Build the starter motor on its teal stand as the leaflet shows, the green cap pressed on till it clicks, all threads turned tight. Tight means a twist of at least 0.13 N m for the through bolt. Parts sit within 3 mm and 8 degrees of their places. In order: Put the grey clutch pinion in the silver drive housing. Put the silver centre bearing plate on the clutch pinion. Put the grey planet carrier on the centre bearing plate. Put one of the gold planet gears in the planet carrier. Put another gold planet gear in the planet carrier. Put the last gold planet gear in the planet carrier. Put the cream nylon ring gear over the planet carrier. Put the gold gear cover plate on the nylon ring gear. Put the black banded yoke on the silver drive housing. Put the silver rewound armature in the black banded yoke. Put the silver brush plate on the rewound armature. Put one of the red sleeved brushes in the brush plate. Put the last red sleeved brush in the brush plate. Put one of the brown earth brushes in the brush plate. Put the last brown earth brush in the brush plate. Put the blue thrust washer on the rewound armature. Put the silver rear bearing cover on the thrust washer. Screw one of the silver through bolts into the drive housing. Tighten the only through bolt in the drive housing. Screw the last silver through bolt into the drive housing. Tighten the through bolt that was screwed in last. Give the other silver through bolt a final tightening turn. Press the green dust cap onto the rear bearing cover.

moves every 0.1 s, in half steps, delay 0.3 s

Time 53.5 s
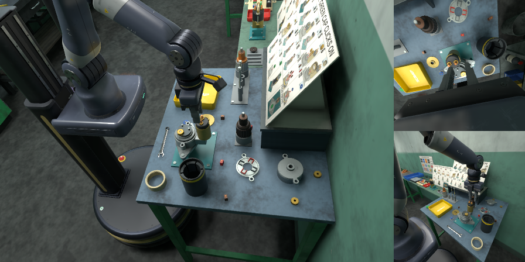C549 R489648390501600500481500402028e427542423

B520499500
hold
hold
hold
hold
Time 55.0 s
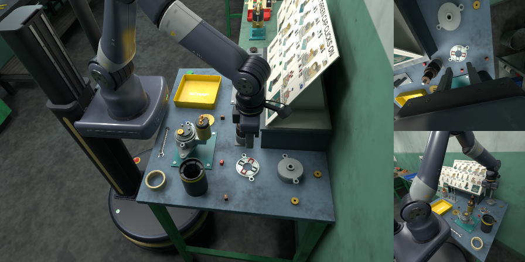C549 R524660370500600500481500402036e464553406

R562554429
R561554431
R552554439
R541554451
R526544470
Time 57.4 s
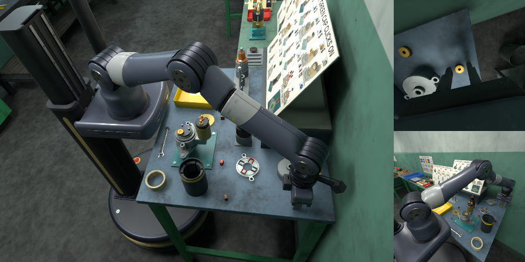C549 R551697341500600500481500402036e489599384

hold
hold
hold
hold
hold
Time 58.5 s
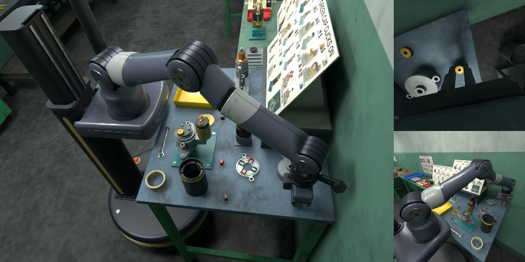C549 R551695340500600500479500402021e488597384

R448434569500538500500
R442444575501536501500
R441446576501536501500
R441446576500538500500
R441446576500538500500
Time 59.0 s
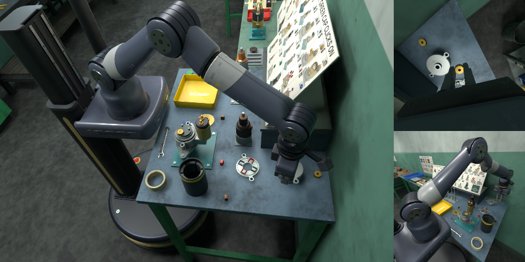C549 R542675351500600500450500413021e480574393

R438444576501538501500
R439446575501536501500
R442446575500536500500
R446450570500536500500
R450456563501532501500
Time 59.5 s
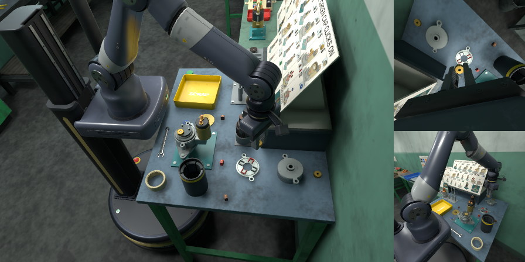C549 R526660372500600500423500436021e465553407

R464468546501522501500
R478480526501514501500
R490490513
hold
hold
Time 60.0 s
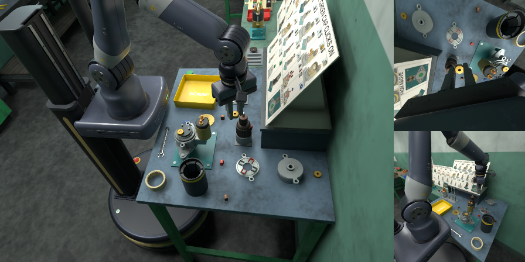C549 R513648389500600500408500461021e449542420

hold
B499500500
B492500500
R497498500 B478501500
B463503500
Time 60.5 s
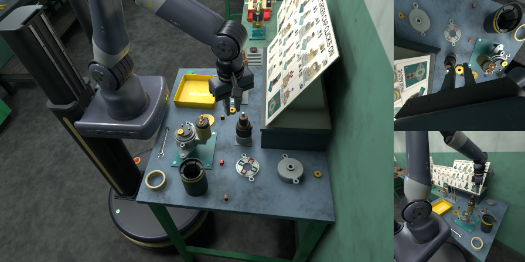C549 R512647391499600500407500464021e448541421

B452503500
R497498500499500499500 B446503500
B444503500
B446504500
R500500500 B454503500
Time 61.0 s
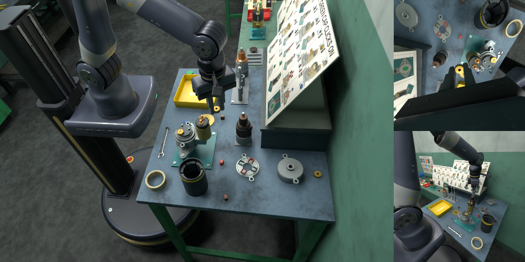C549 R498647395499600500407500464021e433541425

B465502500
B480501500
hold
hold
hold
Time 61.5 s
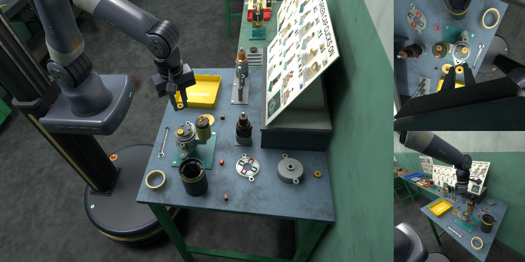C549 R472647402500600500407500464021e408541431

hold
hold
R497508500
R497518500
R497536500
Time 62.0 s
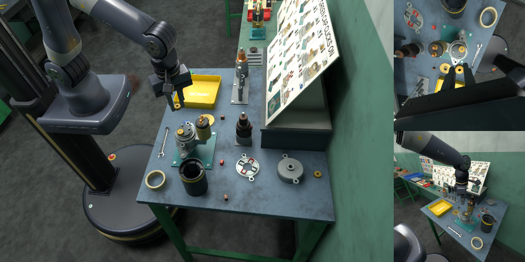C549 R471647402500600500407500464021e407541431

R499552501
R499560501
R500556500
R499542499
R499526499
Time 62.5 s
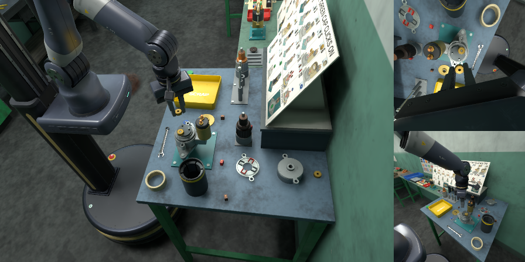C549 R470655402500600500407500464021e410543430

R497510500
hold
hold
hold
hold
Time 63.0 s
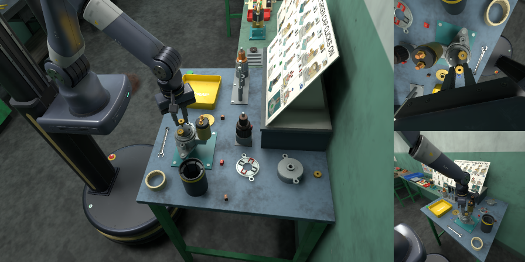C549 R471665402500600500407500464021e416546427

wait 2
R500502500
R500506500
R499510499
R497510500501500499500
R497510500
R499510499
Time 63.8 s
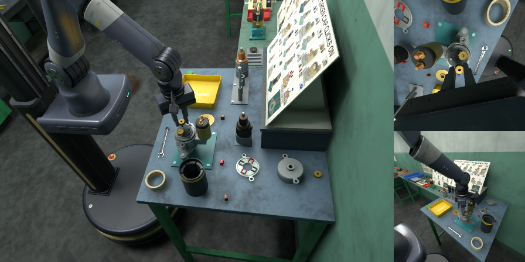C549 R471666402500600500407500464021e416546427

R500510500
R500508500
R499508501
R497510500
R499498499
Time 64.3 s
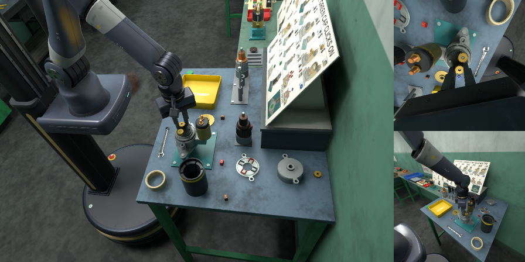C549 R471669402500600500407500464021e418547426

hold
R500500500
hold
hold
hold
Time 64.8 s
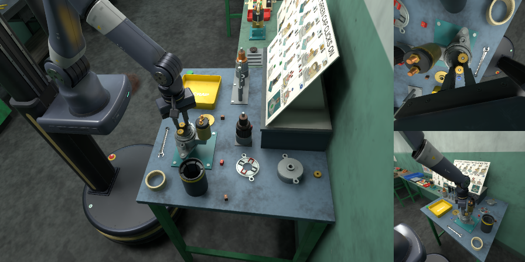C549 R470669402500600500407500464021e418547426

R497500500500500500510
R497500500500500500507
R500498500
R500498500
hold
hold
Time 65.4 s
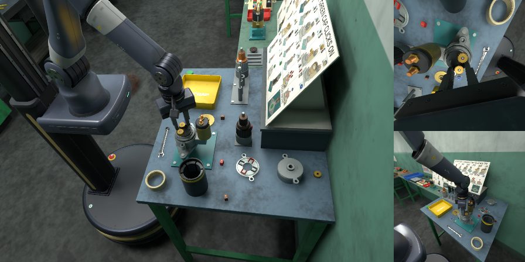C549 R470669402500600500407500464028e418548426

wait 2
R499488499
R499476499
R499456501
R499436501
R497428500
R499432499
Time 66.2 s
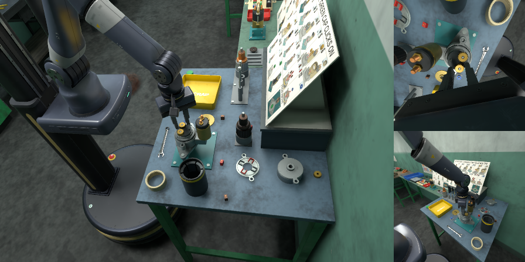C549 R471667402500600500407500464028e417547426

R499450499
R499468499
hold
R500496500
hold
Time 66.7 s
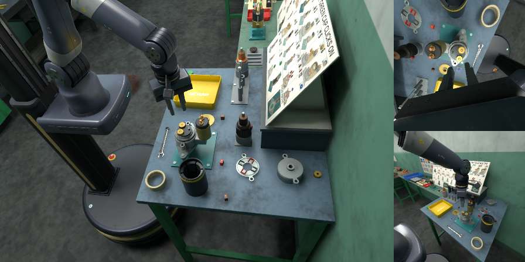C549 R470650402501600500407501464028e408542431

hold
B501500500
B508499500
B522499500
B536498500
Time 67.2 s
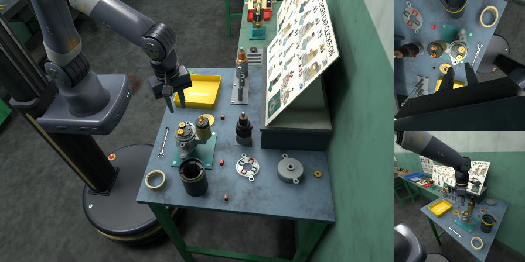C549 R471648402500600500407500464028e407541431

B547497500
B554496500
B557496500
B553497500
B546497500
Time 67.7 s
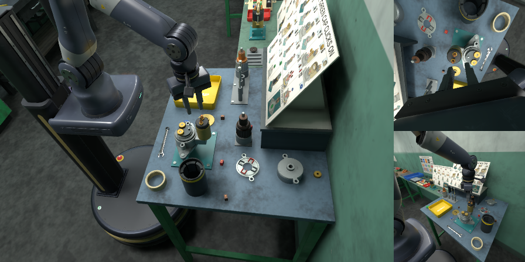C549 R487648397501600500407501464028e421541428

B534498500
B519499500
hold
hold
hold
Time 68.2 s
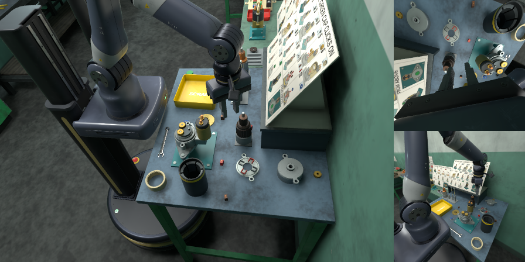C549 R511648391500600501407500464028e446541421

hold
R500500500
hold
hold
R508506494500494500508
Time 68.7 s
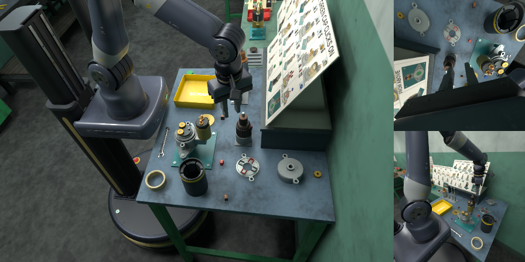C549 R511648391500600500407500464028e448541420

R521512487499484499500
R536520479496474499500
R546526475496468499500
R552530472497464497500
R553530471496462496500
R553530471496462496500
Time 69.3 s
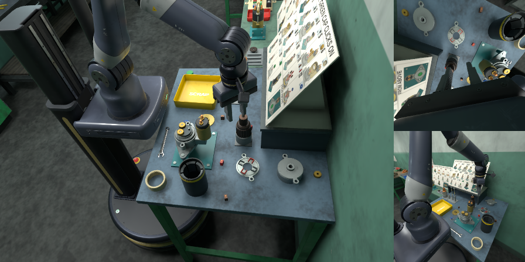C549 R516651388501600499411500454036e452543418

R555530472496464496500
R552530472496464496500
R550528473497464494500
R552528472497464494500
R555530472497464494500
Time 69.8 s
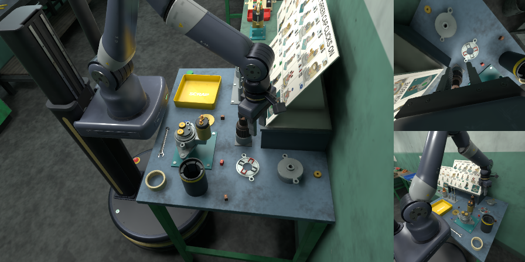C549 R531660381504600496433500426036e465552412

R553530473497464494500
R550528473497464494500
R553530473498466496500
R555532472498474496500
R564536465498486496500
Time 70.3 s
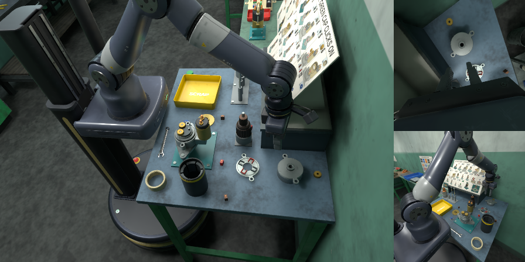C549 R545668373510599496462500408036e476562406

R574542460500496497500
R571550463
R559550470
R535540481
R517530491
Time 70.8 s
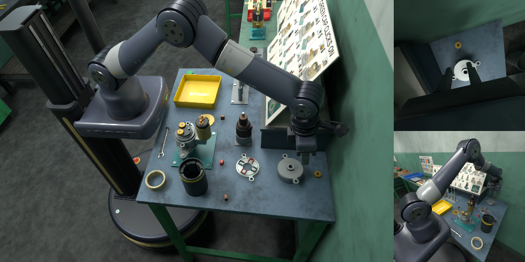C549 R563678364513599498481500402036e488580399

R506514497
hold
hold
hold
hold
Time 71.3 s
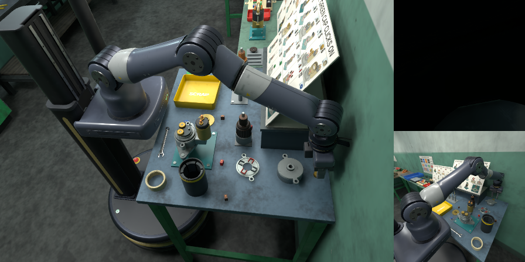C549 R572688360513599498481500402036e494596396

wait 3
R499504501
R502514504
R503526506
R503532506
R502528504
R500520503
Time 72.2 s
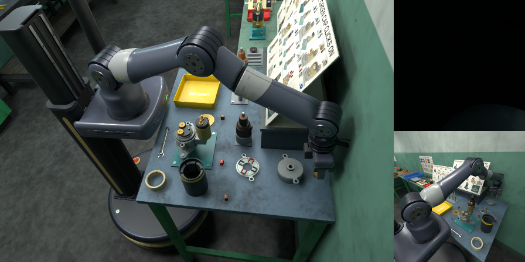C549 R573691360514599497481500402036e495597396

hold
R500502500
R500498500500498500480
hold
hold
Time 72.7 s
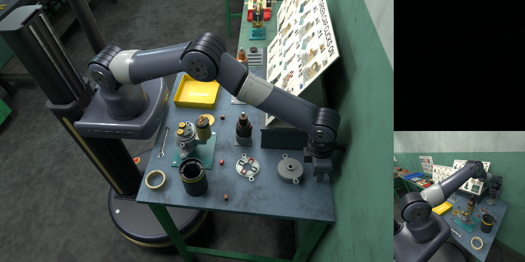C549 R573696361514599497481500402036e496601396

hold
hold
hold
R496486502500502500493
R493470502500502500504
R489446503
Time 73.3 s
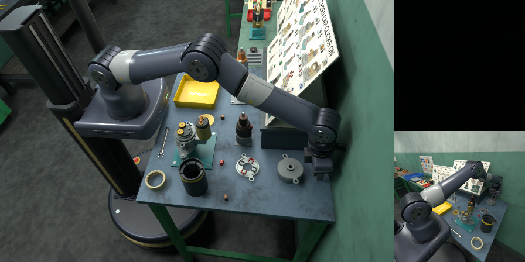C549 R573696361513599498482500402021e496601396

R485432505
R469432512
R454440519
R436442530
R420440537
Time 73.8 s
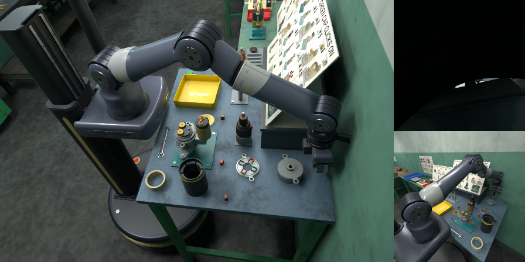C549 R571684362514599497481500402021e494593397

R412442540
R412442540
R412442540
R410442542
R410442542
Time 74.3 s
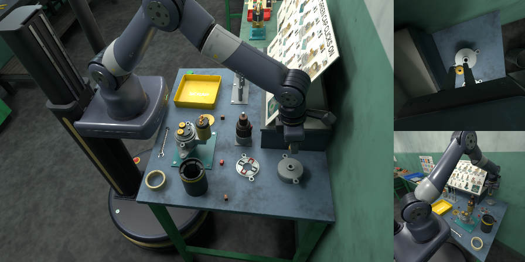C549 R551669371514599497481500402021e480568403

R413442539
R417444537
R427452533
R447466524
R468478513500498500500
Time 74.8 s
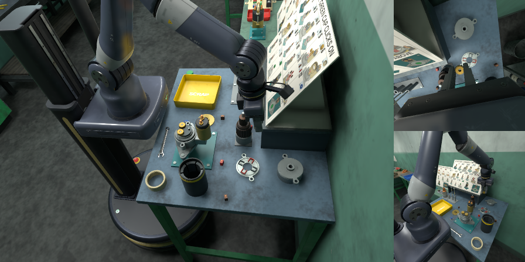C549 R528653381514599497481500402021e459548413

R485490507
hold
hold
hold
B499500500
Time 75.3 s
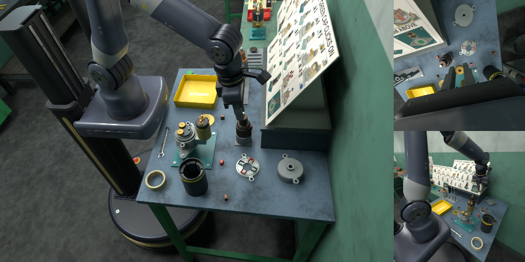C549 R517646386514599497481500402021e446541420

R499498499 B492500500
B479501500
B464503500
B452504500
B446503500
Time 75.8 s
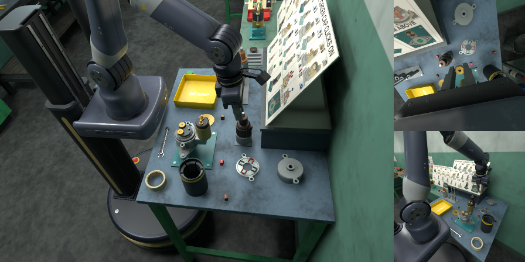C549 R516647387514599497481500402021e445541420

B444503500
B447503500
B455503500
B466502500
B481501500
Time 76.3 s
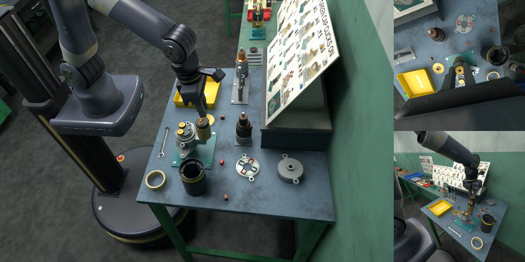C549 R488646394514599497481500402021e420541427

hold
hold
hold
hold
hold
